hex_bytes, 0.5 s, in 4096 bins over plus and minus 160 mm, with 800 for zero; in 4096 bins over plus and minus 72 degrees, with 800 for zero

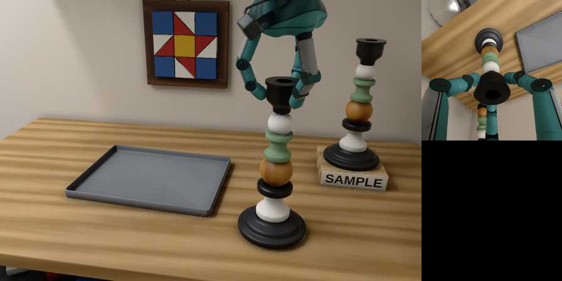R 108 152 530, 8 98 19, -39 -14 91, 45, tips 0 -30 152, 27 16 152, -27 15 152. Base. Camera 1249, 0 40 92, 100 -1 0

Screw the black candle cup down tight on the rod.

7F58008037448B7344A7A80077082A8B586883474A862838800800800
